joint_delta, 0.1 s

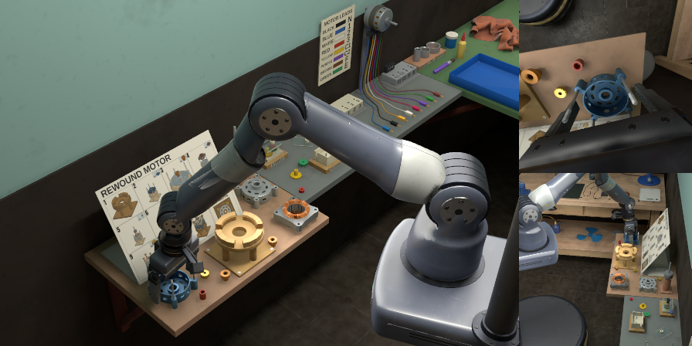R joints -12 69 68 -6 36 34, 613 106 30, 14 -4 -99, 28 96 0, 105. Torso joints 496. Base. Camera 54 1064 1189, 27 -74 -62, -94 -34 -1

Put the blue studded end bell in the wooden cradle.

R501499504500493500465 B500500500
